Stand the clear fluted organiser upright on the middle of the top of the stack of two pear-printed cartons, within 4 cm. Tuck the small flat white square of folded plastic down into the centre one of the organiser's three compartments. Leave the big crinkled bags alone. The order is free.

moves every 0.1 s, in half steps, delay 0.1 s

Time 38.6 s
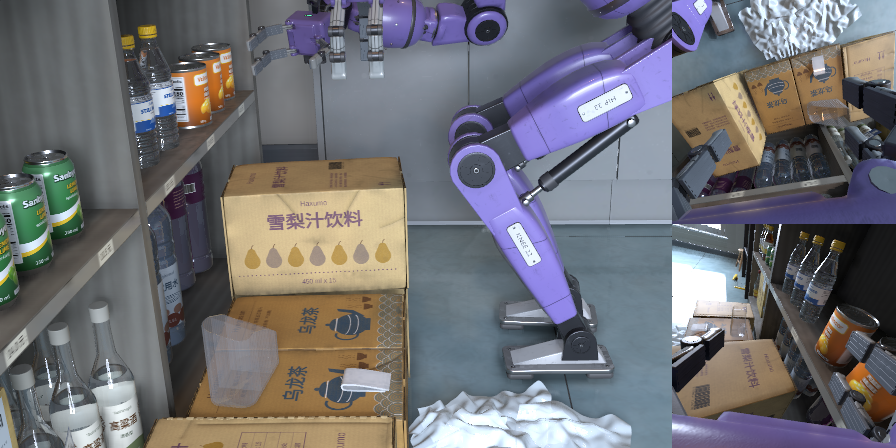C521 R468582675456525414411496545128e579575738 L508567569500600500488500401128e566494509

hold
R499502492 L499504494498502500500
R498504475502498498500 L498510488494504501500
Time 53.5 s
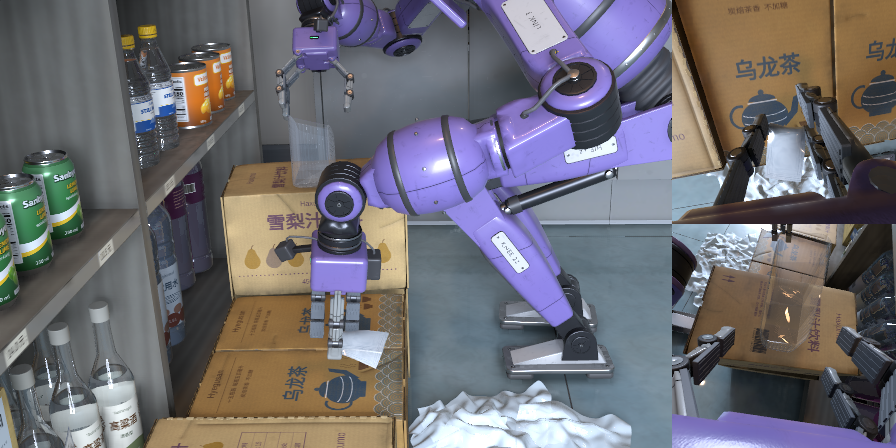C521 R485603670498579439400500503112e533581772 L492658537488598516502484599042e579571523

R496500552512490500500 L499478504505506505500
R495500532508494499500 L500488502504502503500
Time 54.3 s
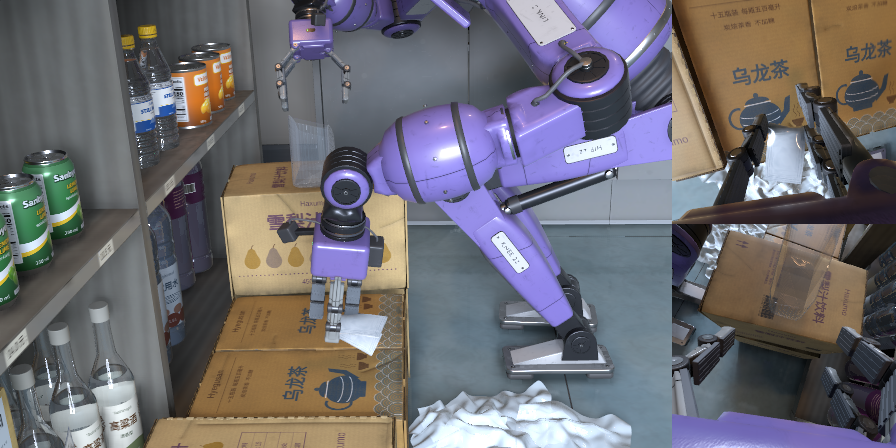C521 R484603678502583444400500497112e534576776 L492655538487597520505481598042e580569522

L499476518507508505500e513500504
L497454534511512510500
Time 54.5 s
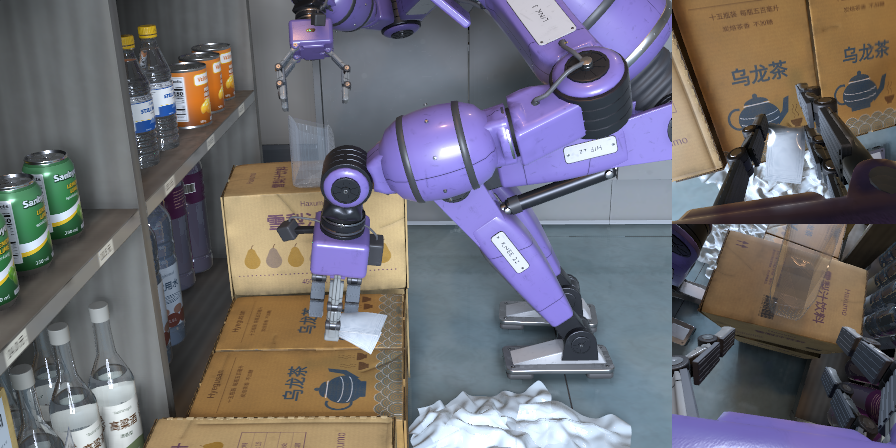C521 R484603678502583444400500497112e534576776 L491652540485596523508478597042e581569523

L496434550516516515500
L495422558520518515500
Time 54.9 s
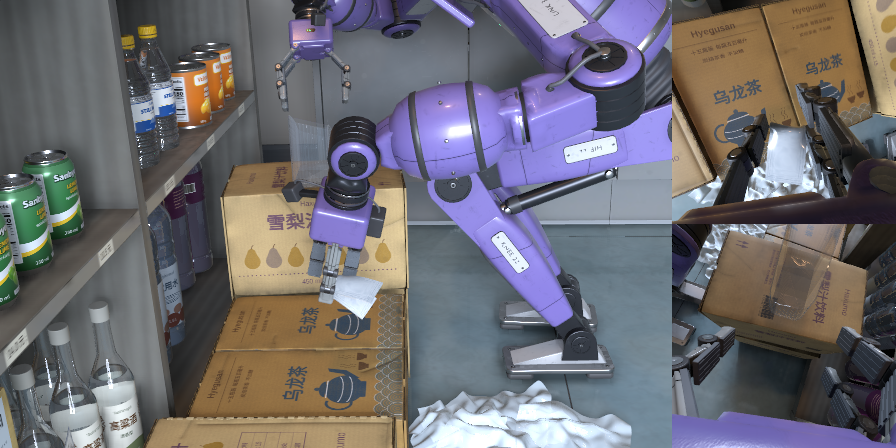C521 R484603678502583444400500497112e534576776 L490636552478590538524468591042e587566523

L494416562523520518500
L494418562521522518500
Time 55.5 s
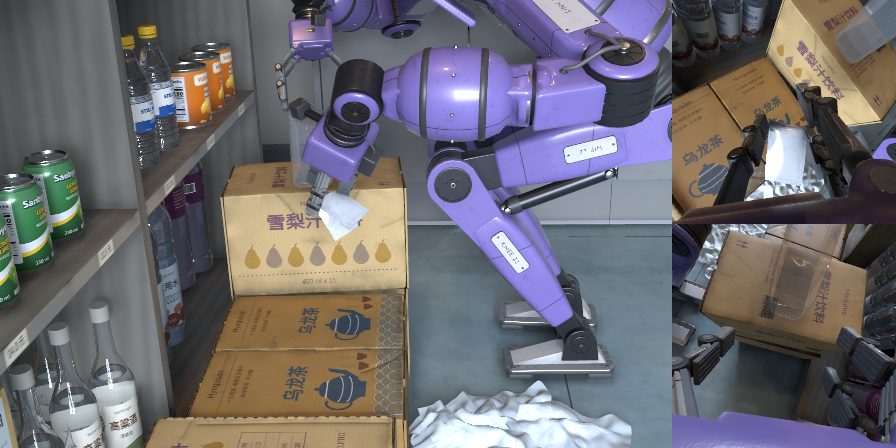C521 R484603678502583444400500497112e534576776 L489610571474574561549455575042e589567525

L494416562523522518500
L494418564523520518500
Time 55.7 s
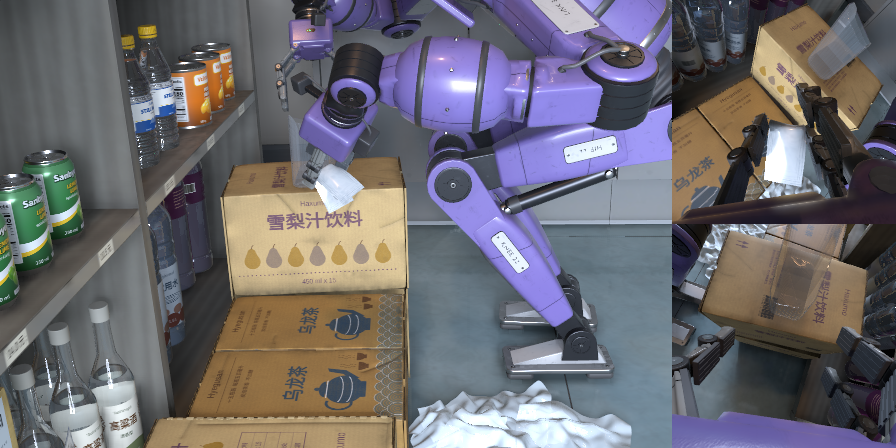C521 R484603678502583444400500497112e534576776 L488599579475565571560453565042e587569525

L493420566523520518500
L493426568523522518500
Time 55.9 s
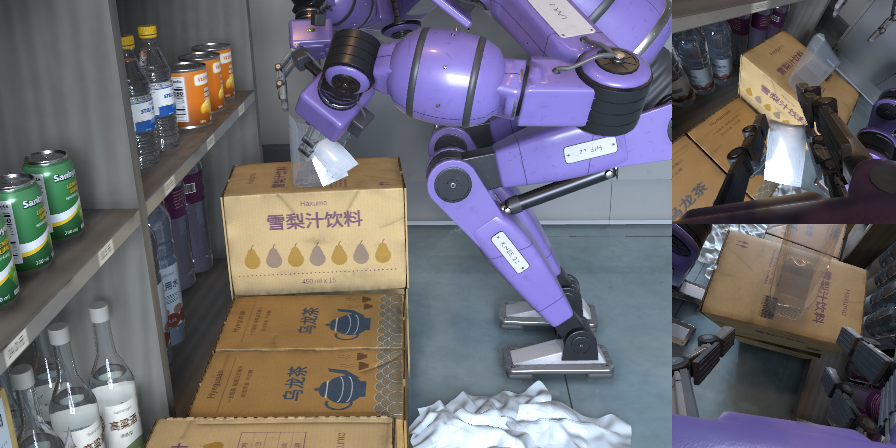C521 R484603678502583444400500497112e534576776 L488592585475559577566452558042e584571525

L495436570523522518500
L494448576523520518500
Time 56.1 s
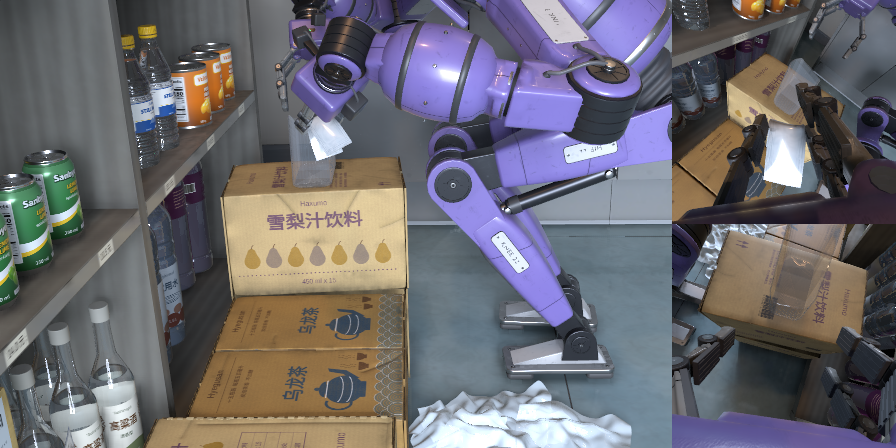C521 R484603678502583444400500497112e534576776 L487582594479549585575453546042e579575525

L493456580521520518500
L494466586521520518500
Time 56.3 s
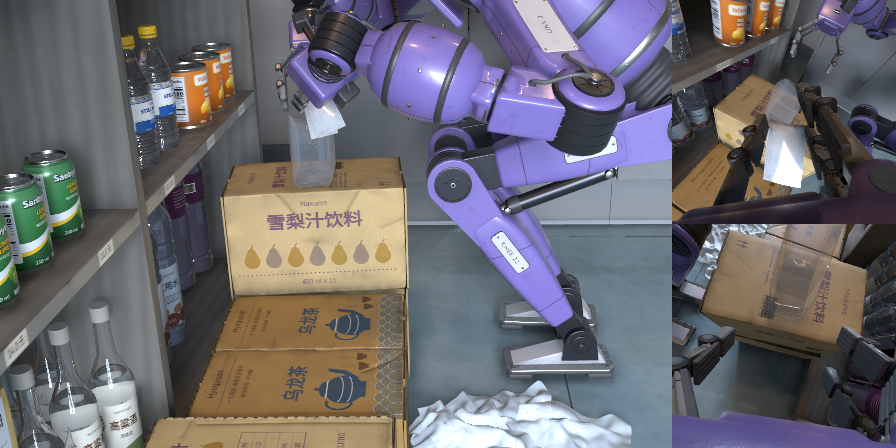C521 R484603678501583444400500497112e534576776 L486579601482543589580454539042e574579525

L493478590522520516500
L493488594521520518500
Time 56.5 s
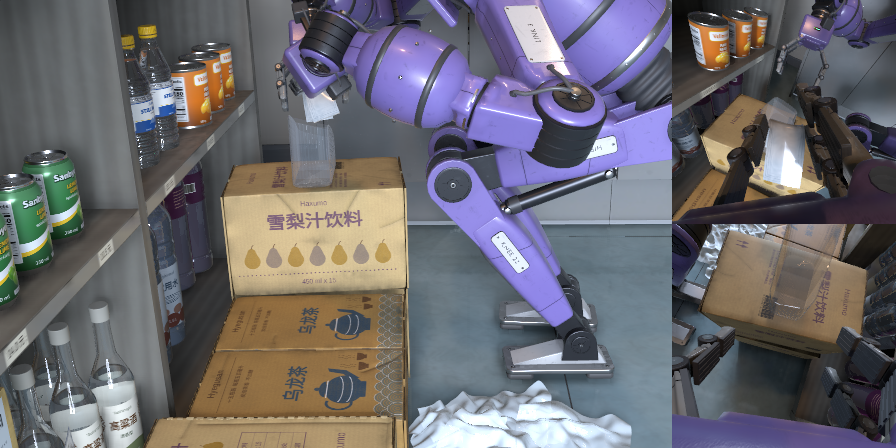C521 R484603678501583444400500497112e534576776 L486575611486535593586457528042e567584527

L492496598521520518500
L492500600521518518500e436564546
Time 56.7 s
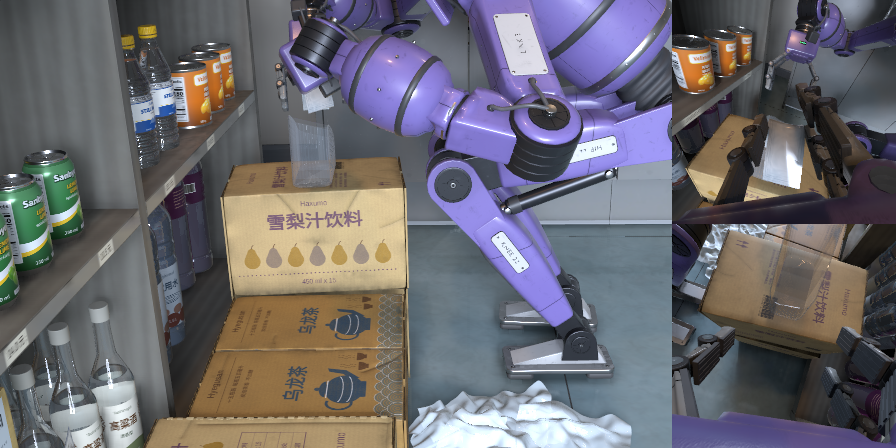C521 R484603678501583444400500497112e534576776 L485574621492526596590461518042e560589531

L492504598522518516500
L494504588518516515500
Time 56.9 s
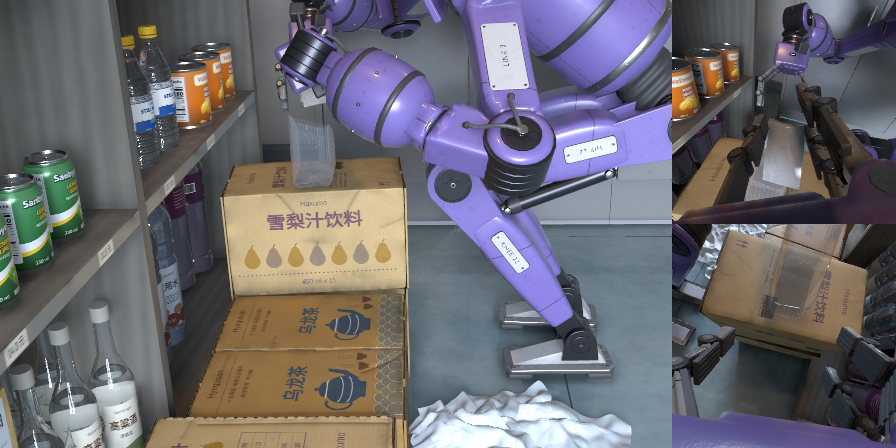C521 R484603678502583444400500497112e533576776 L484574635500516599594467506042e553597536

L494504574514514512500
L496502552511510508500
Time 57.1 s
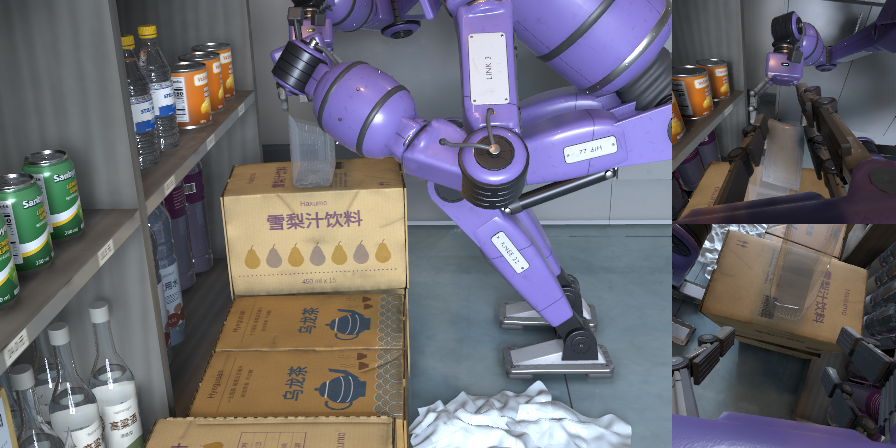C521 R484603678502583444400500497112e533576776 L484575642504511599596471500042e547601541

L497502532507504505500
L498502514
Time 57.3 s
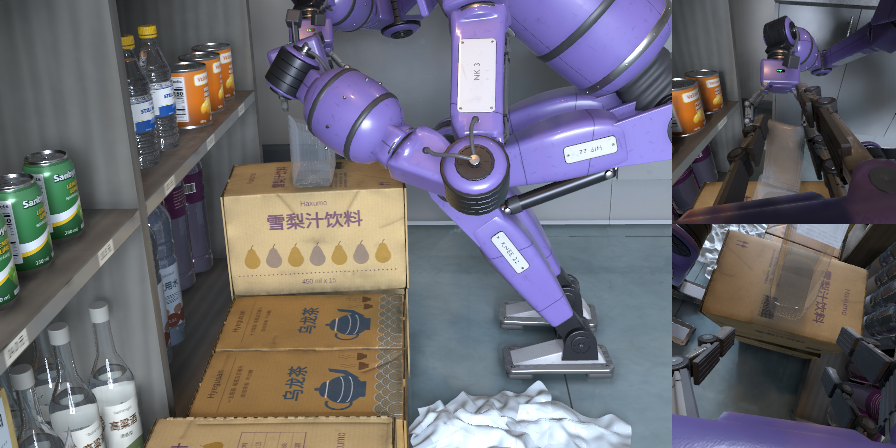C521 R484603678502583444400500497112e534576776 L483575647507507599596474495042e545604544

L497502504500500500500
hold
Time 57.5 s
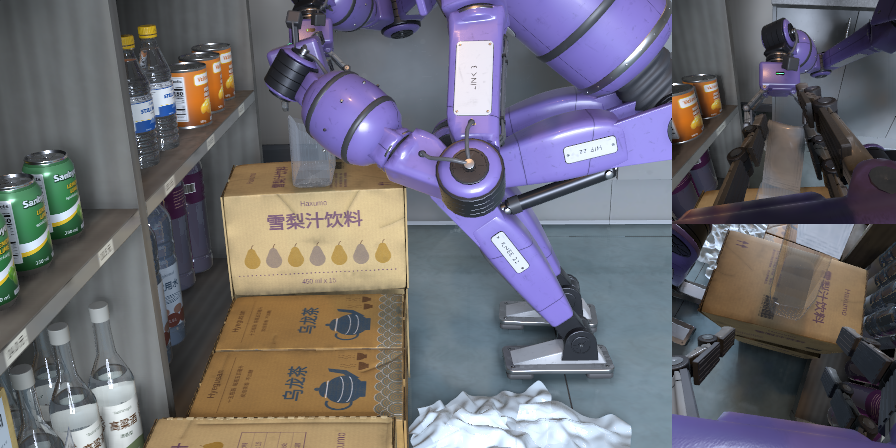C521 R484603678501583444400500497112e534576776 L483575648507507600597474495042e544604545

hold
L500506500498500500500
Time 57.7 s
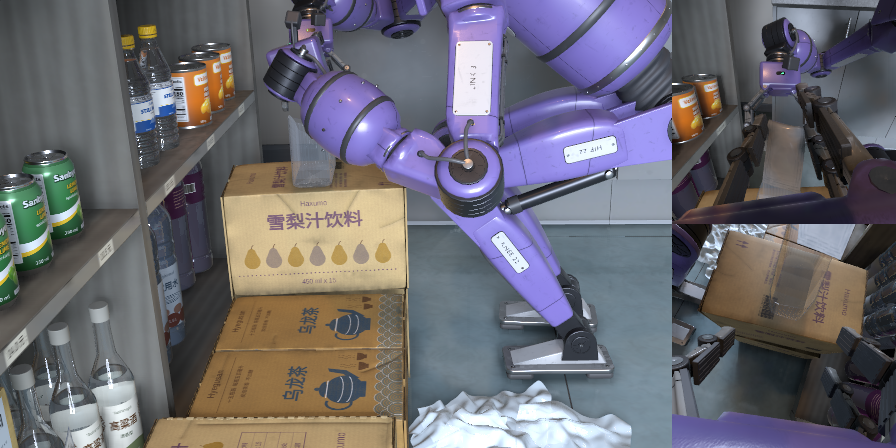C521 R484603678501583444400500497112e534576776 L483575648507507600596474495042e544604545

L500514498
L500526498496500497500
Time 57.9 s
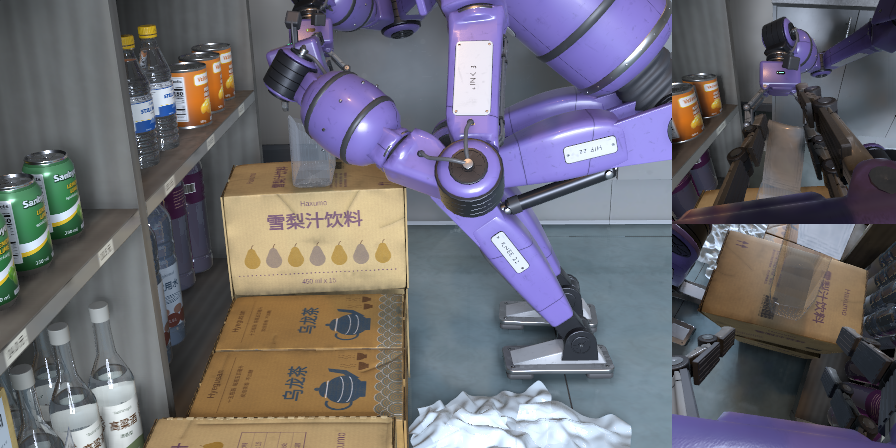C521 R484603678502583444400500497112e534576776 L483576648507508599596474495042e545604545

L500534500494498497500
L498538498492498497500
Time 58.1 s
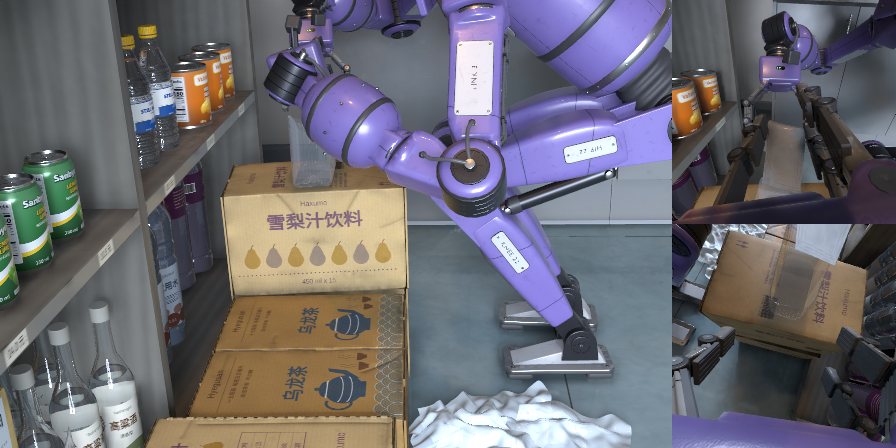C521 R484603678502583444400500497112e534576776 L483579648507509599596473496042e546604544

L499538496492500497500
L500530488490500496500
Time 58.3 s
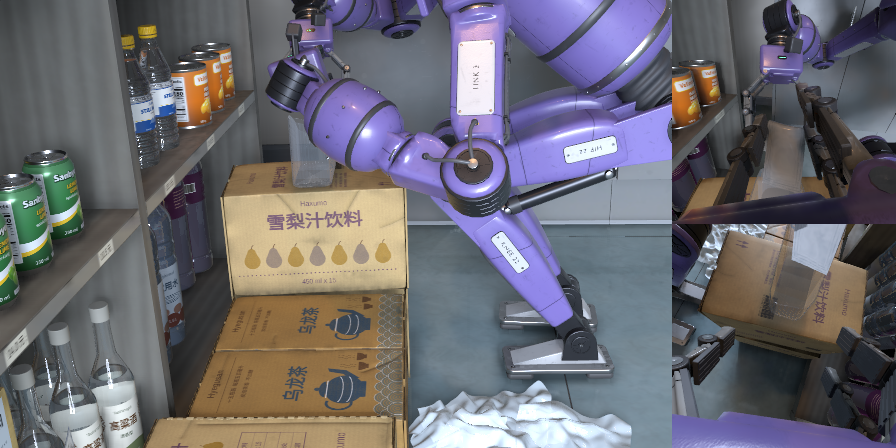C521 R484603678501583444400500497112e534576776 L483583647506512599596472497042e547603544

L499518480490500498500
L497508469488500500500
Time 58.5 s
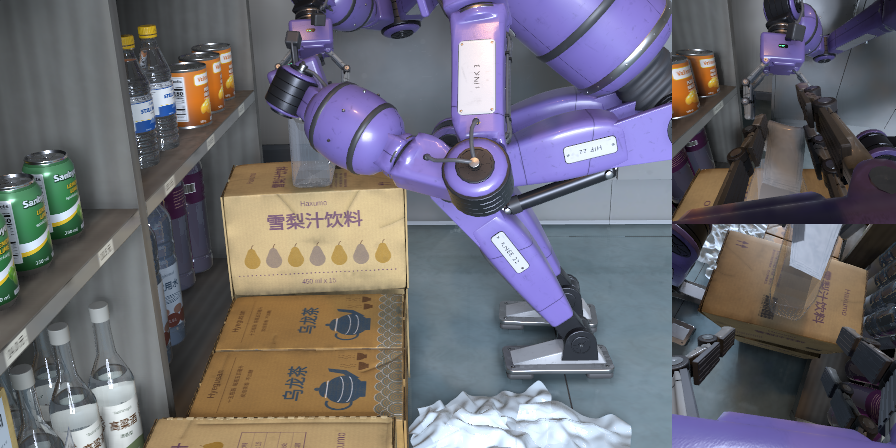C521 R484603678501583444400500497112e534576776 L483587645507516599596471498042e547602542

L498502465486500500500
L499500469486500502500
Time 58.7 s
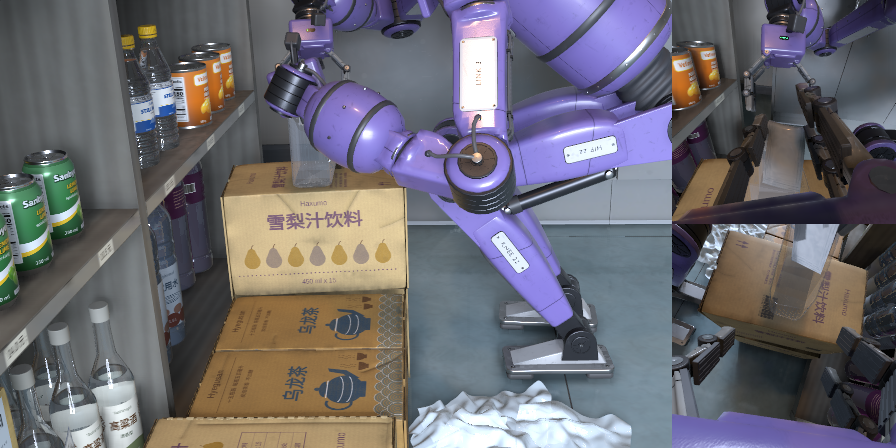C521 R484603678502583444400500497112e534576776 L483587641507521598596470500042e547599539

L497504479484500501500
L499514492480500501500
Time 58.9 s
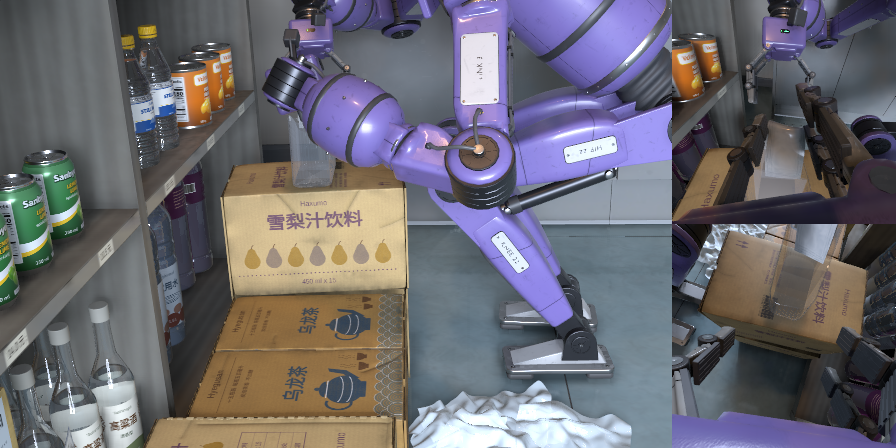C521 R484603678501583444400500497112e534576776 L482587639506527596596471502042e546596536

L499520504475500502500
L500520510477500502500
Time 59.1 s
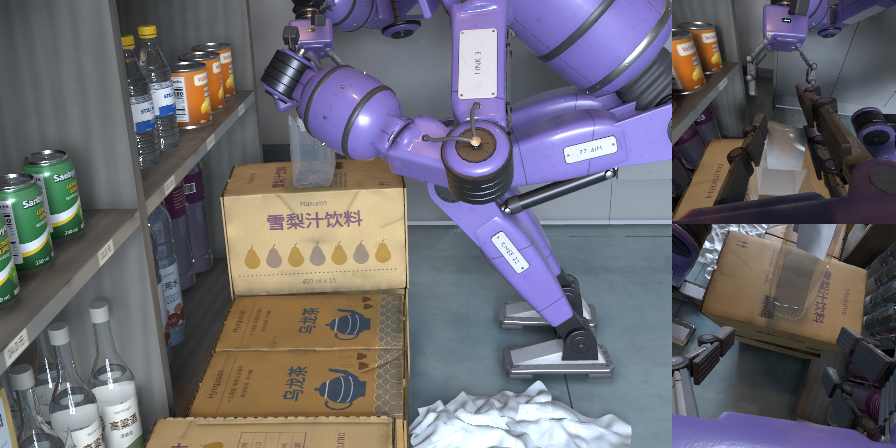C521 R484603678502583444400500497112e534576776 L482589639506534594596472504042e543592533

L500518510480500501500
L501512508486500502500
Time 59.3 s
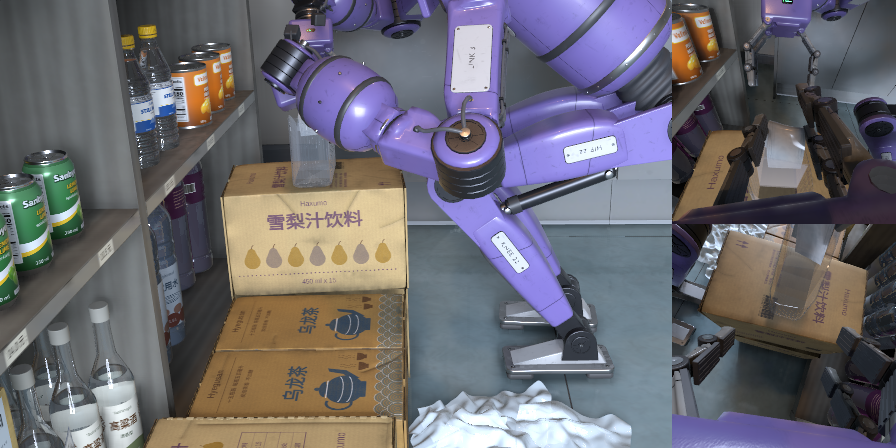C521 R484603678502583444400500497112e534576776 L482592640506543590596473507042e540590532

L501508506492500501500
hold
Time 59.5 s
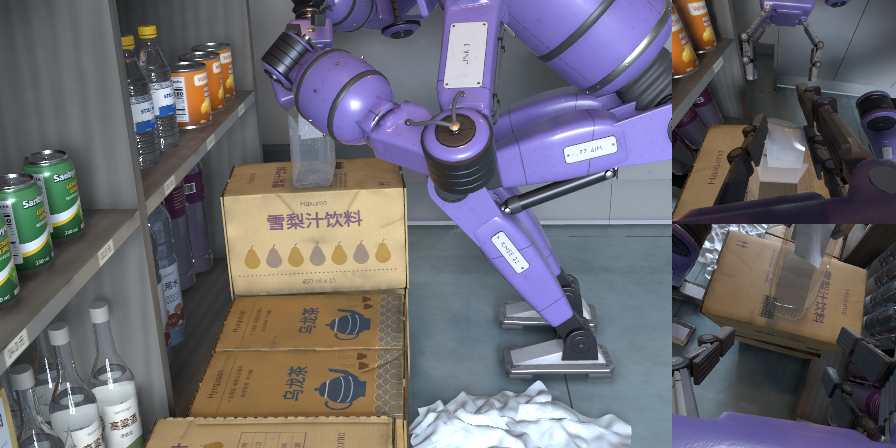C521 R484603678502583444400500497112e534576776 L483592641506546589596474508042e538589531

hold
hold
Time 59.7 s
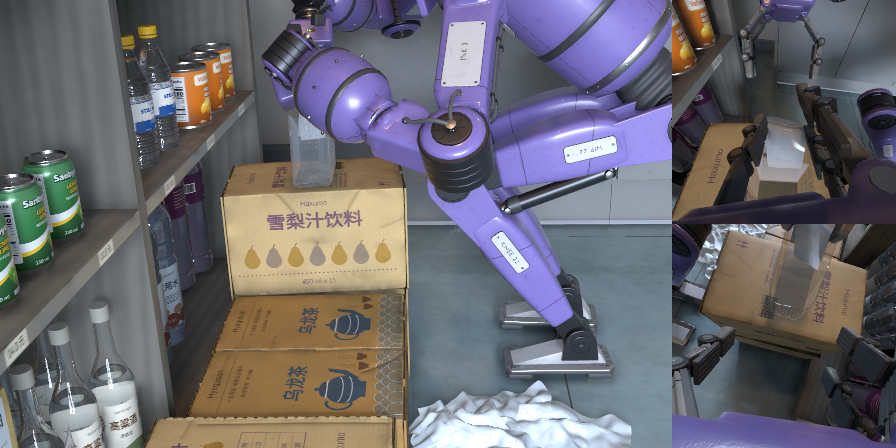C521 R484603678501583444400500497112e534576776 L483593641506547588596473508042e538589531

L500500500500500500515
hold
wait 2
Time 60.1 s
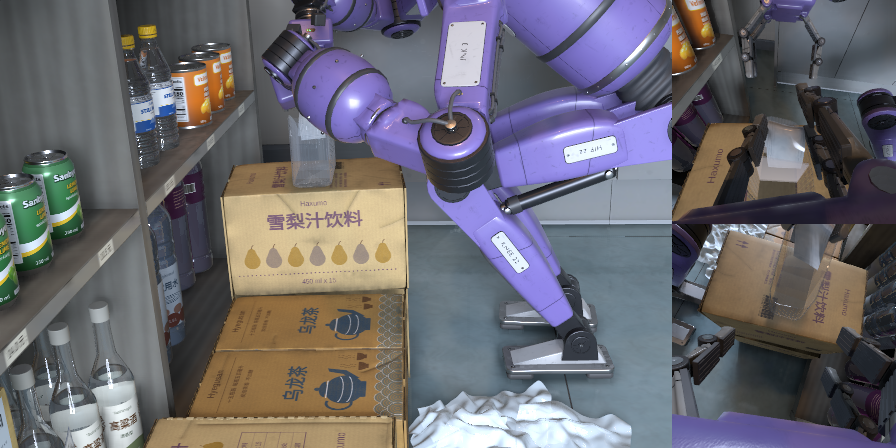C521 R484603678501583444400500497112e534576776 L483593641506547588596473508050e538589531

hold
hold
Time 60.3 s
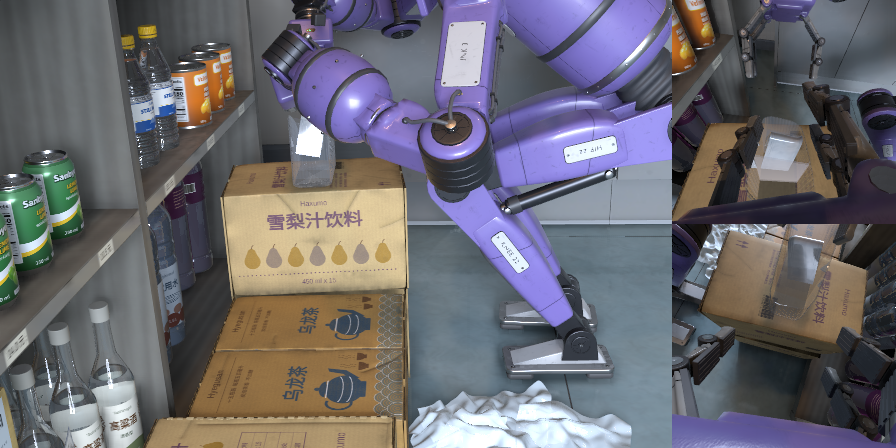C521 R484603678501583444400500497112e534576776 L483593641506547588596473508057e538589531

L500496498
L499490494
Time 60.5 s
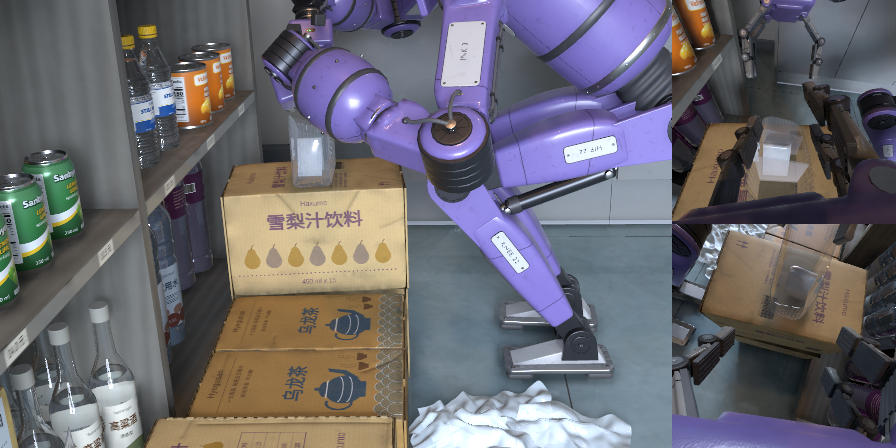C521 R484603678502583444400500497112e534576776 L483592641506547588596473508057e538588531

L500480490
L501466484
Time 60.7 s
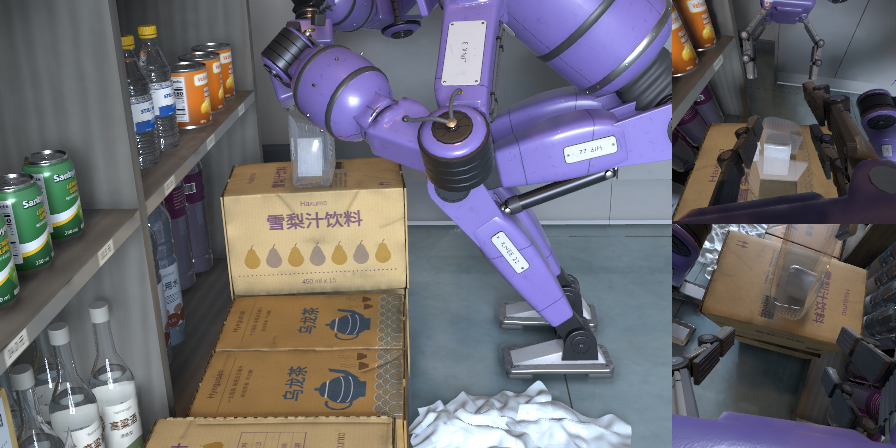C521 R484603678502583444400500497112e534576776 L483589639506547588596473508057e538587530

L498456473500500502500
L496454463499500504500
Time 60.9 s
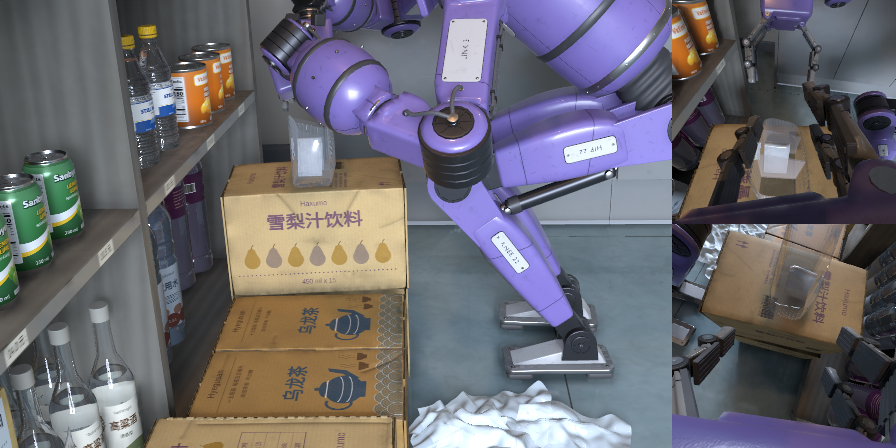C521 R484603678502583444400500497112e534576776 L482584636505547588596474508057e537585529

L496460449501500506500e520488489
L496466435500502510500e536496490
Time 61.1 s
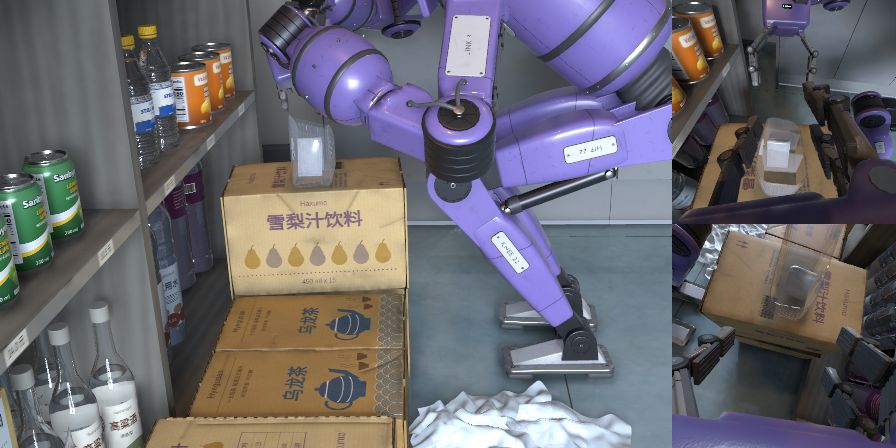C521 R484603678502583444400500497112e534576776 L482580629504547588597477508057e540583527

L495472430500502512500
L495478434500500512500
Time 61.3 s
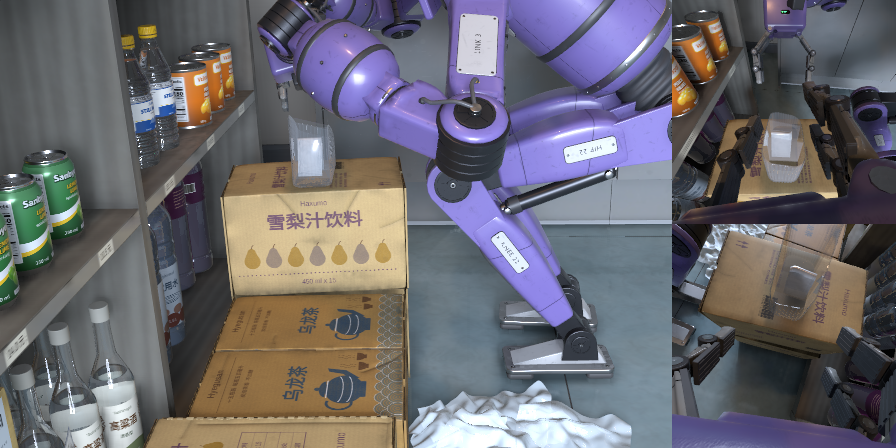C521 R484603678501583444400500497112e534576776 L481577623502547588598481507057e544583526

L495484446500500510500
L498490465
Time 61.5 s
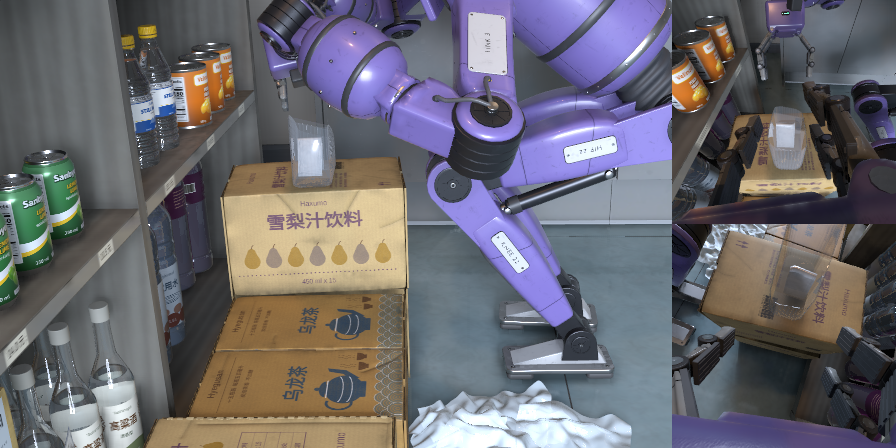C521 R484603678501583444400500497112e534576776 L481575616500547588599486508057e547582526

L499496484499500504500
L499500494500500502500
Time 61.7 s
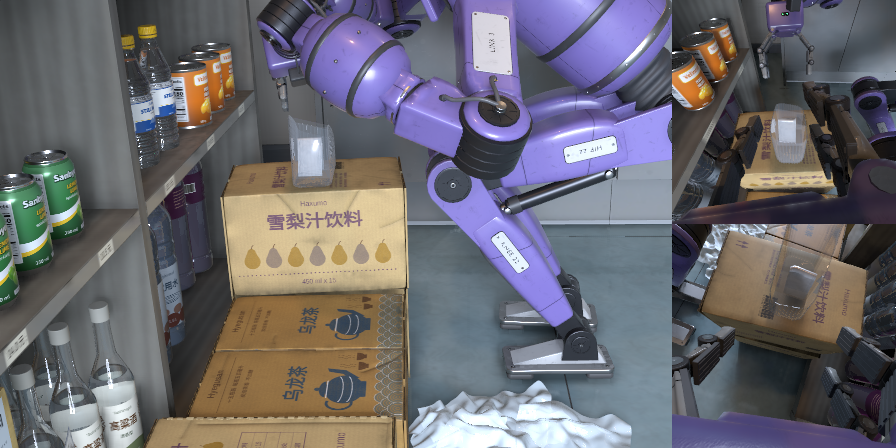C521 R484603678502583444400500497112e534576776 L481575615499547588599487508057e548582525

hold
hold
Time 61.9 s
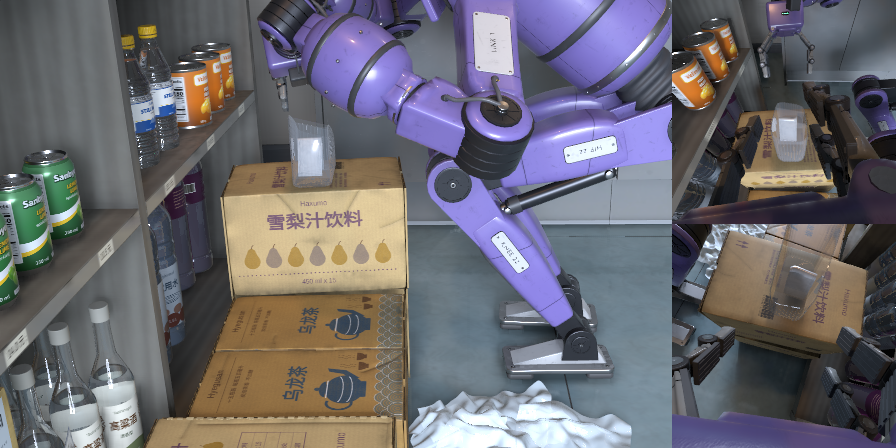C521 R484603678502583444400500497112e534576776 L481575615500547588599487508057e549582525

hold
hold
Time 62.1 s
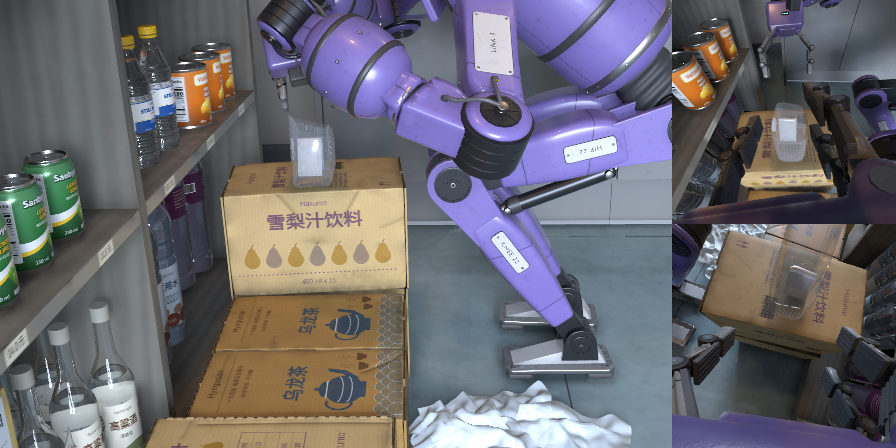C521 R484603678502583444400500497112e534576776 L481575615500547588599487508057e548582525

hold
hold
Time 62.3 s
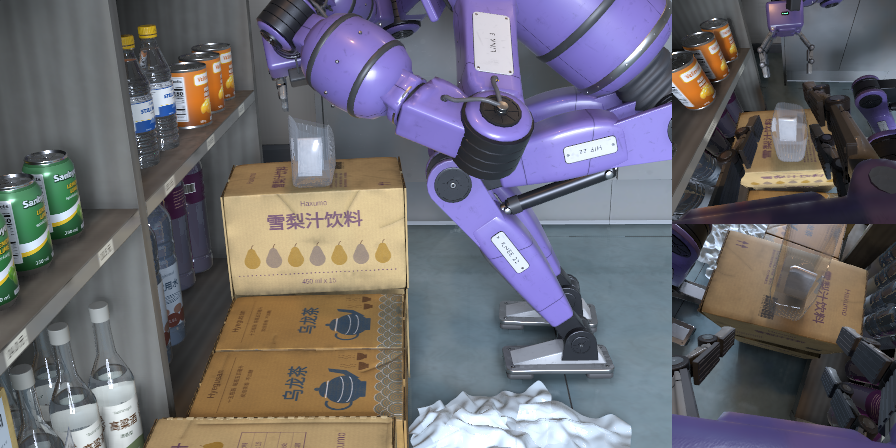C521 R484603678502583444400500497112e534576776 L481575615500547588599487508057e548582525

hold
hold
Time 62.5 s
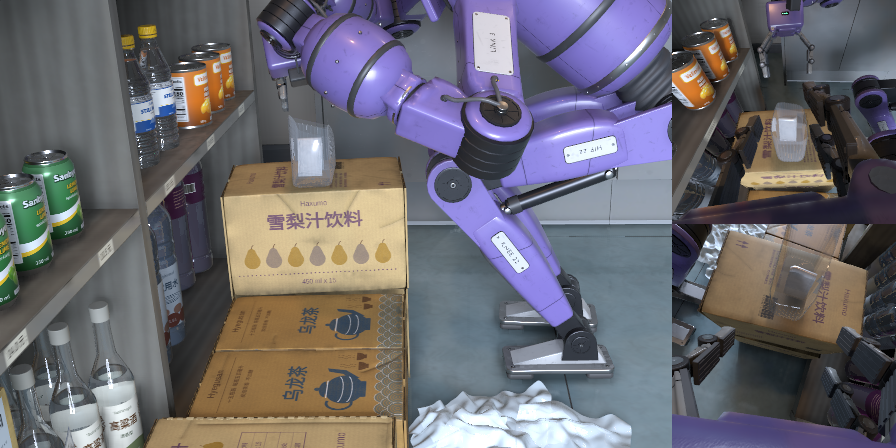C521 R484603678502583444400500497112e534576776 L481575615500547588599487508057e548582525

hold
hold
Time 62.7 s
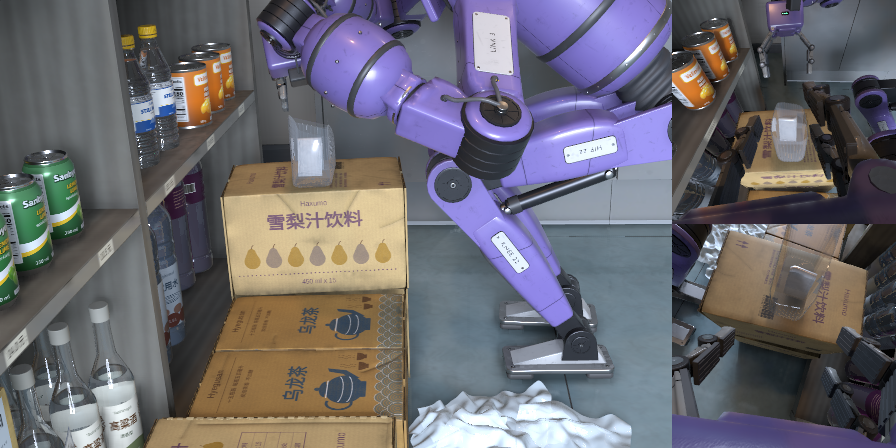C521 R484603678502583444400500497112e534576776 L481575615500547588599487508057e548582525

done
